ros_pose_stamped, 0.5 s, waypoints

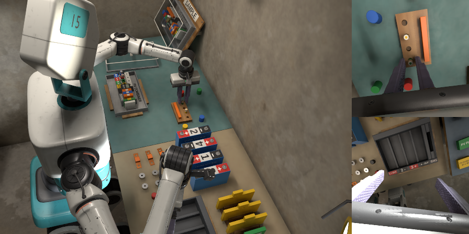R 289 -330 267, 0 0 -100, -42 -91 0, 128. L 545 303 41, 0 0 -100, -100 3 0, 24. Base. Camera 114 -748 1187, 24 62 -75, 95 -30 6
right_pose: {position: {x: 0.2892, y: -0.3300, z: 0.2671}, orientation: {x: 0.976, y: -0.216, z: 0.000, w: 0.001}}
right_gripper: {position: 0.1280}
left_pose: {position: {x: 0.5446, y: 0.3034, z: 0.0405}, orientation: {x: -0.695, y: 0.719, z: 0.001, w: 0.000}}
left_gripper: {position: 0.0245}
base: {forward: 0.0000, left: 0.0000, turn_left: 0.000}

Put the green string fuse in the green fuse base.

left_pose: {position: {x: 0.5445, y: 0.3035, z: 0.0405}, orientation: {x: -0.695, y: 0.719, z: -0.001, w: 0.001}}
left_gripper: {position: 0.0005}
base: {forward: -0.0001, left: -0.0001, turn_left: 0.000}
